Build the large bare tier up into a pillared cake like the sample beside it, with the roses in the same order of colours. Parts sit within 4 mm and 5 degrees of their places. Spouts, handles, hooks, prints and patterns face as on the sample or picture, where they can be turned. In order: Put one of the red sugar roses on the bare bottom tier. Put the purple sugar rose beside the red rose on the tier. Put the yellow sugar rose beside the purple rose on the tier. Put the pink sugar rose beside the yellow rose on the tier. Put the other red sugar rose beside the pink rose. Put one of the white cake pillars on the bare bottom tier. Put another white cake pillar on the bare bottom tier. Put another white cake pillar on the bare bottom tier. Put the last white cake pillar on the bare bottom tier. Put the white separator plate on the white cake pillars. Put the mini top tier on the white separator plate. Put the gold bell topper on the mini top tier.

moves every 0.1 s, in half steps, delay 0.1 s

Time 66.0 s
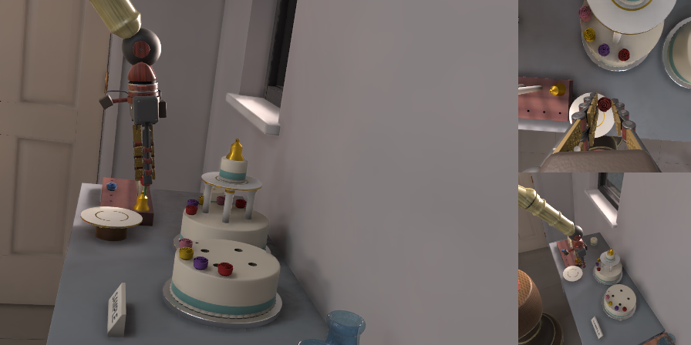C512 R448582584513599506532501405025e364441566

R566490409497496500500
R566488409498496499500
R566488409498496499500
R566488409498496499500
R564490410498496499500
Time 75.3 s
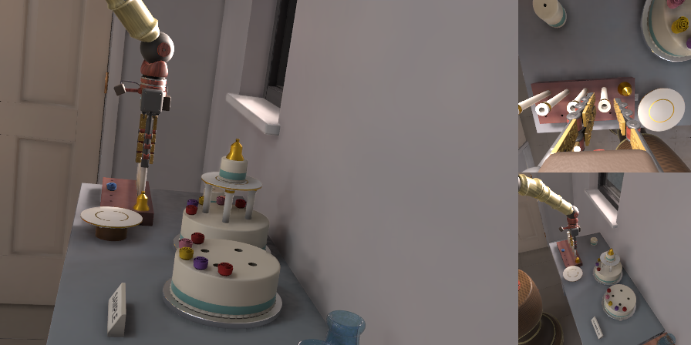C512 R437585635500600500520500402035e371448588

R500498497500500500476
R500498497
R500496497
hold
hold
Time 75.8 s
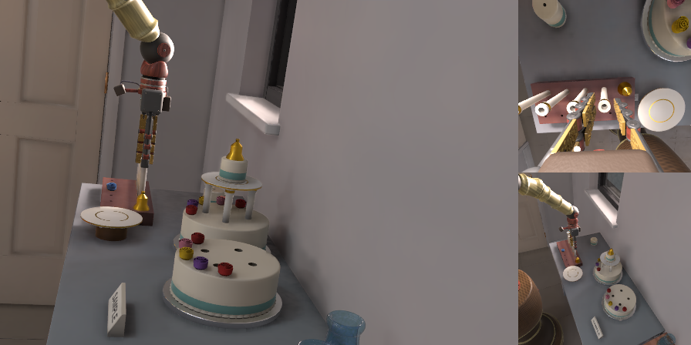C512 R437585635500600500520500402035e372447589

hold
hold
hold
hold
hold
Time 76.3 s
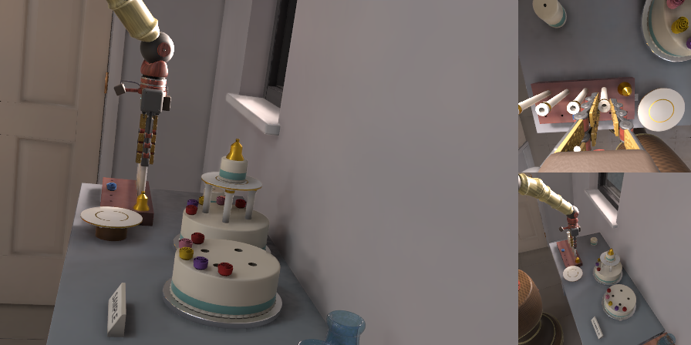C512 R437585636500600500520500402019e371447589

hold
hold
R498484499
R497468497
R498448496
R498434493
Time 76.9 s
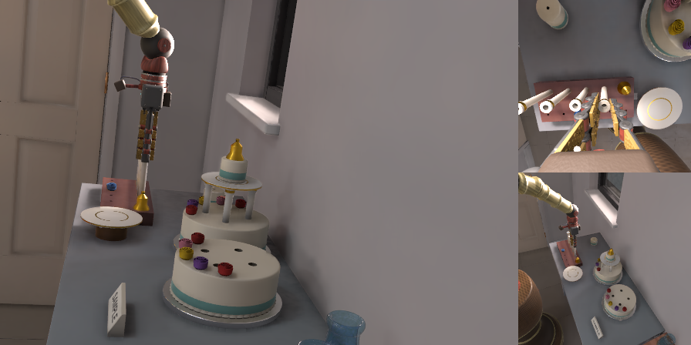C512 R437581636500600500520500402019e370446588

R505420485500498500500
R509414471
R521420445500496500500
R529438420
R538458401499496502500
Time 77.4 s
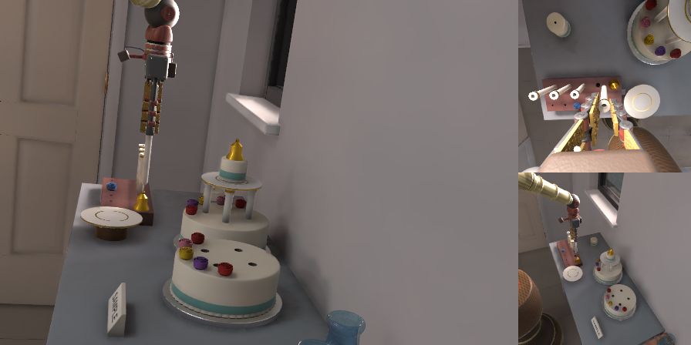C512 R440562628500600500523500403019e363440580

R540472395499496502500
R543484392500494500500
R543492392
R545496393497496500500
R547496393497496500500
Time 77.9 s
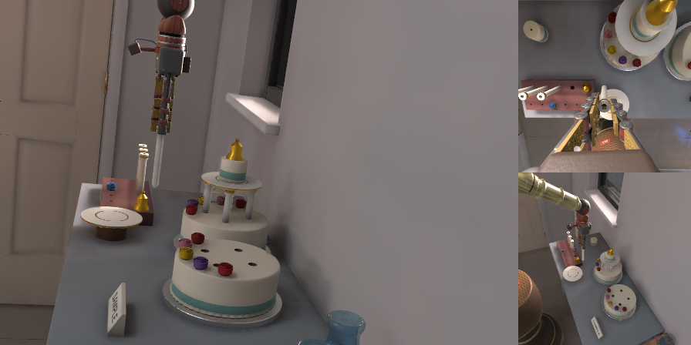C512 R451557601500600501526501403019e363438571

R550494396498494499500
R553494395
R556494398498496499500
R559494401497496500500
R562494403496494499500
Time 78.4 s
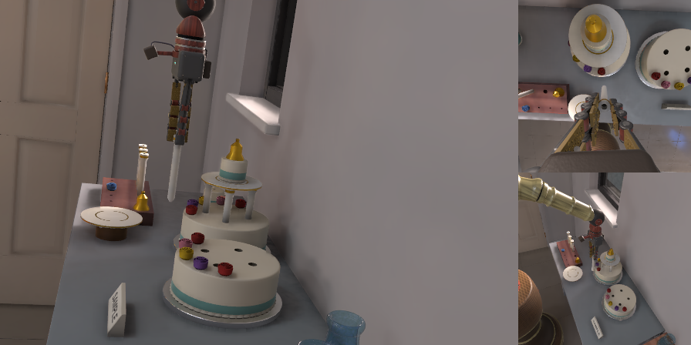C512 R465556575499600502530502405019e370440563

R562494406
R564494407498496499500
R566492409498496499500
R570494410498494499500
R570494413
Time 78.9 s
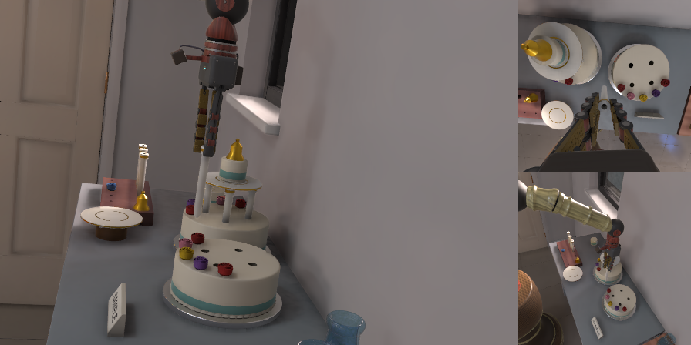C512 R483555550499600501534501406019e384446556

R572494414500496497500
R573492415500496497500
R572494417498496499500
R569498420498496499500
R557508433498496499500
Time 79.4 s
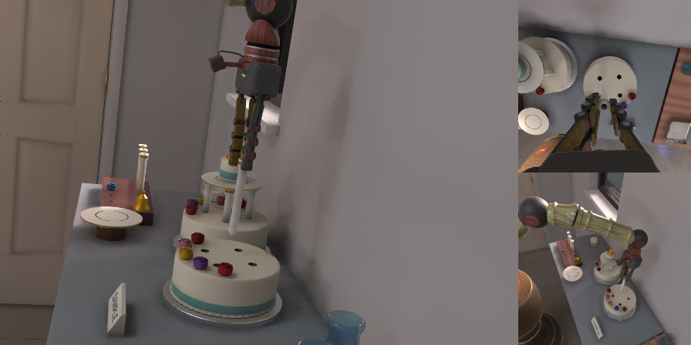C512 R502554528499600501538501407019e400457546

R543514450
R522518474
R507518492500498497500
R496512502
hold
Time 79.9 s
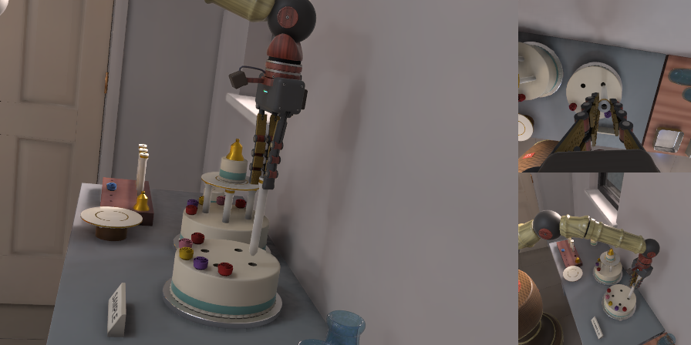C512 R511559519500600501540501408019e409467540

hold
hold
hold
hold
R495494503
R493494505
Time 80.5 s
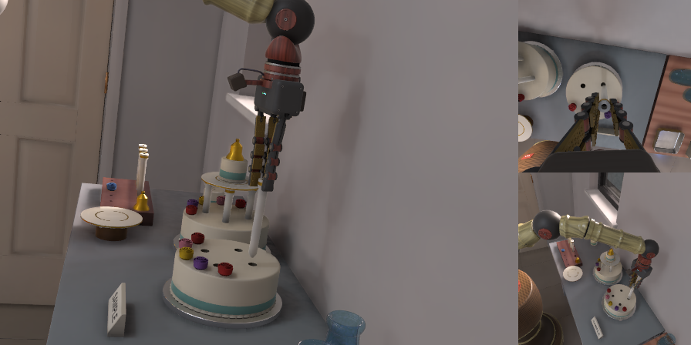C512 R511559519500600501540501408019e409467540

hold
hold
hold
R500496503
R503498505
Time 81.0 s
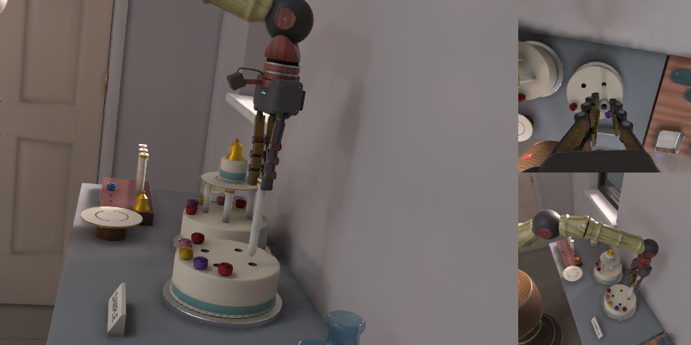C512 R511559520500600501540501408019e409467540

R502500507
R499504504
R499512502
R497524500
R497540500
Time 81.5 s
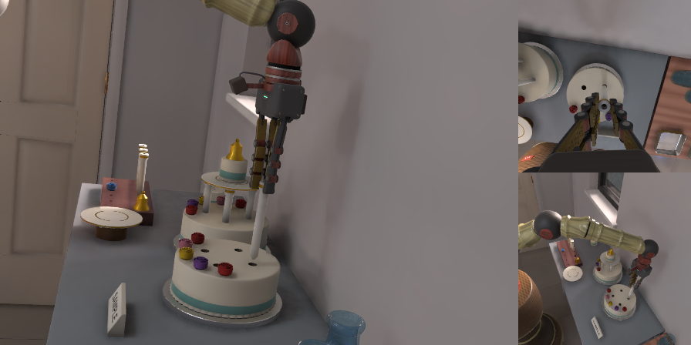C512 R512562521500600501540501408019e410468540

R496548502
R497552500498500499500
R496560502
R496564502
R494560500
